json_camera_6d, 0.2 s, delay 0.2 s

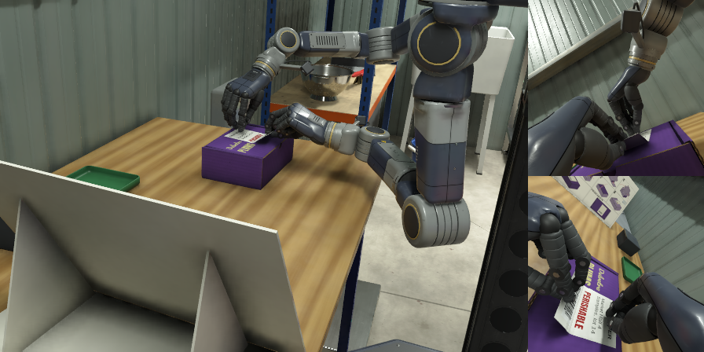R -56 -121 1340, -26 93 27, -55 9 -83, 0, tips 15 41 124, 21 51 126, 4 50 125, -12 51 122, -27 53 109. L 21 -106 1305, -79 30 54, 50 81 29, 0, tips 15 -39 123, 23 -49 125, 6 -52 125, -10 -43 56, -22 -42 51. Base. Camera 1280, 6 -92 -38
{"right": {"position": [-0.056, -0.121, 1.340], "rotation": [0.795, 0.360, -0.488, -0.549, 0.086, -0.832], "gripper": 0.000, "thumb": [0.015, 0.041, 0.124], "index": [0.021, 0.051, 0.126], "middle": [0.004, 0.050, 0.125], "ring": [-0.012, 0.051, 0.122], "little": [-0.027, 0.053, 0.109]}, "left": {"position": [0.021, -0.106, 1.305], "rotation": [0.350, -0.500, 0.792, 0.504, 0.813, 0.290], "gripper": 0.000, "thumb": [0.015, -0.039, 0.123], "index": [0.023, -0.049, 0.125], "middle": [0.006, -0.052, 0.125], "ring": [-0.010, -0.043, 0.056], "little": [-0.022, -0.042, 0.051]}, "base": [0.000, 0.000, 0.000]}

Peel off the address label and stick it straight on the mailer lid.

{"right": {"position": [-0.047, -0.122, 1.338], "rotation": [0.796, 0.361, -0.487, -0.548, 0.085, -0.832], "gripper": 0.000, "thumb": [0.017, 0.065, 0.113], "index": [0.020, 0.037, 0.120], "middle": [0.005, 0.044, 0.122], "ring": [-0.012, 0.052, 0.122], "little": [-0.027, 0.053, 0.109]}, "left": {"position": [0.021, -0.106, 1.305], "rotation": [0.350, -0.499, 0.793, 0.504, 0.813, 0.290], "gripper": 0.000, "thumb": [0.017, -0.051, 0.119], "index": [0.022, -0.045, 0.124], "middle": [0.006, -0.047, 0.122], "ring": [-0.010, -0.043, 0.056], "little": [-0.021, -0.041, 0.052]}, "base": [0.000, 0.000, 0.000]}
